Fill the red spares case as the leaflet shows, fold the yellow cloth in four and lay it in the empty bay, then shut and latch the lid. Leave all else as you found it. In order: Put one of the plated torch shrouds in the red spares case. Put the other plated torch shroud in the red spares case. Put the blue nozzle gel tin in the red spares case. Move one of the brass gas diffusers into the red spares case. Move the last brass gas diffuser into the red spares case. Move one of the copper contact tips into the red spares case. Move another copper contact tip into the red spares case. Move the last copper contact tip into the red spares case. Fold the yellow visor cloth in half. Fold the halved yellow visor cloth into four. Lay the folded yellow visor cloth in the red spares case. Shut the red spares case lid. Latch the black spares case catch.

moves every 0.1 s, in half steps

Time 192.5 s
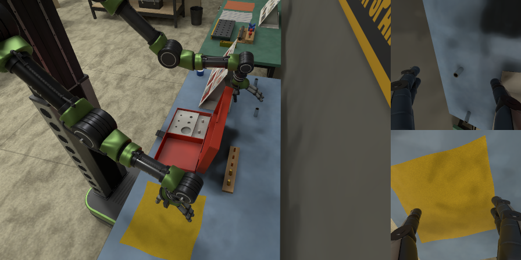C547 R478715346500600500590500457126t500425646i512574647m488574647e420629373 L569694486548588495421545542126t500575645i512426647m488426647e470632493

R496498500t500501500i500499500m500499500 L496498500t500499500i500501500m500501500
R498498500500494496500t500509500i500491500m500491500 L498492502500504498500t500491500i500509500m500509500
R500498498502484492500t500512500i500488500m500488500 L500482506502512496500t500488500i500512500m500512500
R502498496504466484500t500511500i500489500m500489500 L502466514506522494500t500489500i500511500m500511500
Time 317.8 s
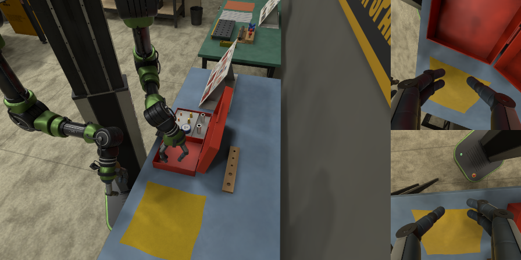C547 R422709365508600498523501597040t500471645i512528647m488528647e340651411 L475699392486597482599515505039t500529645i512472647m488472647e442639485

R541524450493488486500 L543534387482444524500
R537522458494488489500 L551546387490450521500
R534522464495488490500 L554554393497456516500
R531520471494486492500 L554558396504458511500
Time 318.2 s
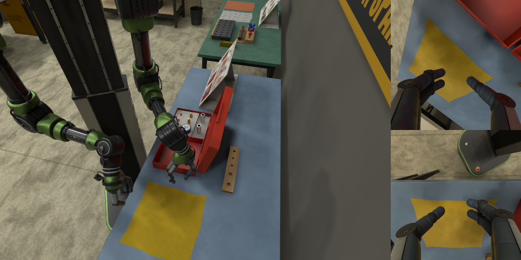C547 R429713357514599496516502599040t500471645i512528647m488528647e344651410 L484707372481594472591528532039t500529645i512472647m488472647e444648465

R530520475495486493500 L553560397512460508500
R530518478494486495500 L550560397517462504500
R528520480495486496500 L547556392523466498500
R528520480497484497500 L542550388529466494500
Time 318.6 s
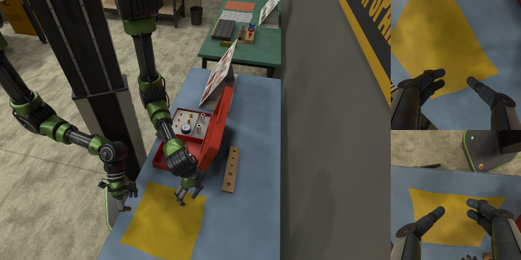C547 R434717353517598494508504600040t500471645i512528647m488528647e347651409 L492718354485596478580525554040t500529645i512472647m488472647e454651441

R529520482497484497500 L533536386535468488500
R527520487498484499500 L521520391536472483500
R522516493498486499500 L511504411531478482500
R517510496498490499500 L503494436524486484500
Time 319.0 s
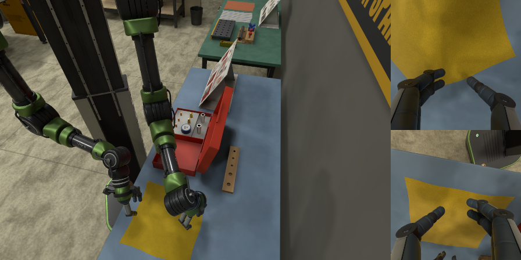C547 R439720351518598495499505600040t500471645i512528647m488528647e351651407 L497722337495600495572506569040t500529645i512472647m488472647e463646411

L499492467515492489500
R502502501
L497496500
hold
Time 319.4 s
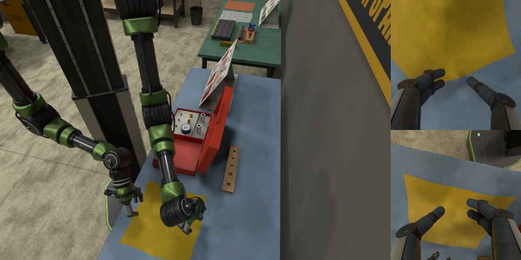C547 R440721351518598495497506600040t500471645i512528647m488528647e352651407 L497721334499600500570501571040t500529645i512472647m488472647e464643403

hold
hold
hold
R499498502
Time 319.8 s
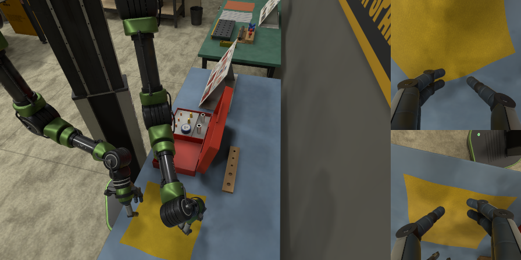C547 R440721350518598495497506600040t500471645i512528647m488528647e352651407 L497721334499600500570501571040t500529645i512472647m488472647e464643403

L496498502
hold
hold
hold
R502510501502502504500 L499508502501498498500
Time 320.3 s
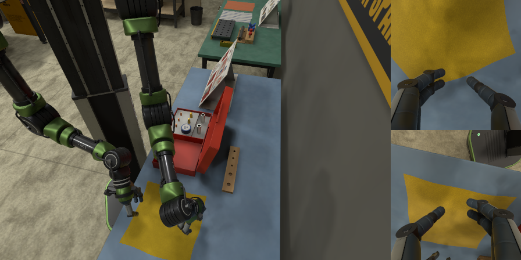C547 R440721351518598495497506600040t500471645i512528647m488528647e352651407 L496721334499600500570501571040t500529645i512472647m488472647e464643403

R502520501502504510500 L500518503
R505534504505508515500 L502532504500498497500
R506540502505510518500 L500542506498496496500
R505542504505510515500 L500542506
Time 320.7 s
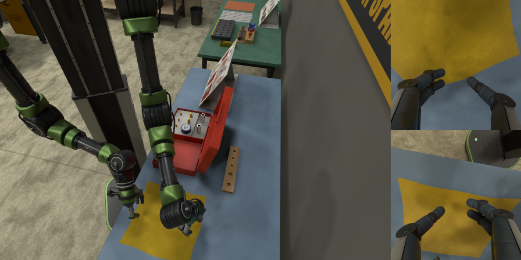C547 R440726351511599497501503600040t500471645i512528647m488528647e357651405 L497725334500600500569500572040t500529645i512472647m488472647e464642401

R503536503504508511500 L499538504
R500530503 L500530503
R499526502 L499524502
R499518502 L497514503
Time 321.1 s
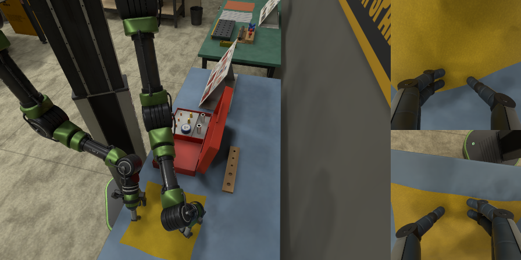C547 R441732351506600498504502600040t500471645i512528647m488528647e362650403 L497732335501600500569499573040t500529645i512472647m488472647e465641399

hold
hold
Rt500504500i500496500m500496500 L499504504501500498500t500496500i500504500m500504500
R497504500t500505500m500495500 Lt500495500m500505500
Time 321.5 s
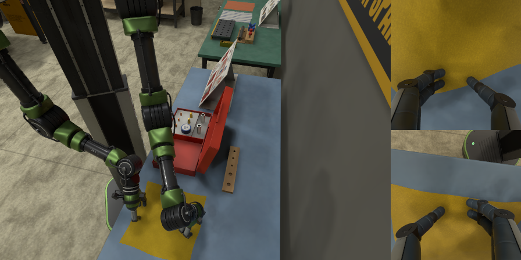C547 R441732351506600498504501600039t500471645i512527646m488528647e363650402 L497732335501600499569500573039t500528645i512473646m488473647e465640398

Rt500505500
Rt500505500i500497501m500495500 Lt500495500i500504500m500505500
Rt500505500i500497501m500495500 Lt500495500i500504500m500505500
Rt500505500i500497501m500495500
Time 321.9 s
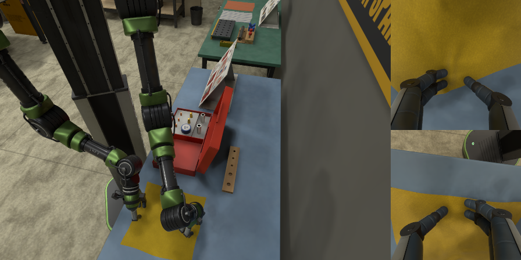C547 R441732351506600499504501600028t500478645i512523646m488522647e363650402 L497732335502600500569499573027t500522645i512477646m488478646e465640398

Rt500505500i500497501m500495500 Lt500496500i500504500m500504500
Rt500505500i500497501m500495500 Lt500496500m500504500
Rt500505500i500497501m500495500 Lt500496501i500503501m500504501
Rt500505500i500497501m500495500 Lt500496501i500503501m500504501
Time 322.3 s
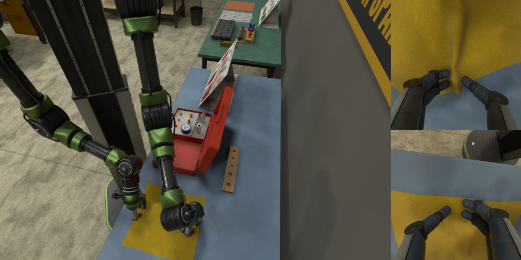C547 R441732351506600498504501600017t500483645i512519646m488516647e363650402 L497732335502600500569499573018t500518645i512481646m488483646e465640398

Rt500505500i500496501m500495500 Lt500496500i500503500m500504500
Rt500505500m500495500 Lt500495500i500504500m500505500
Rt500505500i500496501m500495500 Lt500495500i500504500m500505500
Rt500505500i500496501m500495500 Lt500495500i500504500m500505500
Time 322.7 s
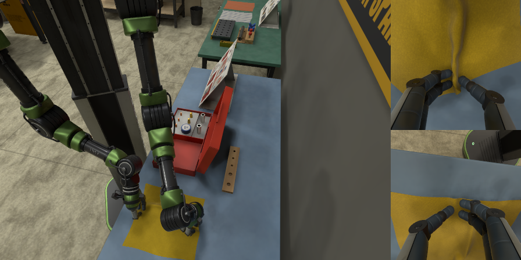C547 R441732351506600498504501600006t500489645i512515646m488511647e363650402 L497732335502600500569499573009t500512645i512485646m488488647e465640398

Rt500505500i500496501m500495500 Lt500496500i500504500m500505500
Rt500505500i500496501m500495500 Lt500496500i500504500m500505500
Rt500505500i500496501m500495500 Lt500496500i500504500m500505500
Rt500505500i500496501m500495500 Lt500496500m500505500
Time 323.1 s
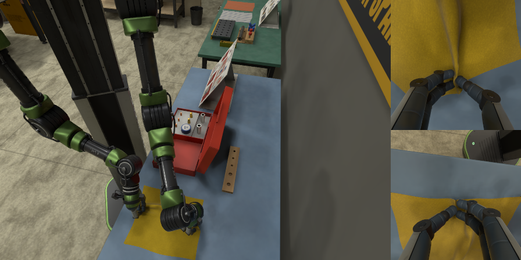C547 R441732351506600498504502600000t500494646i512510646m488506647e363650402 L497732335502600500569499573000t500508645i512489646m488493647e465640398

Rt500505500i500495500m500494500 Lt500496500i500504500m500505500
Ri500494500 Lt500501500i500504500m500506500
Rt500502499i500494500 Li500505500m500501499
Ri500493499 Lt500500499i500506500
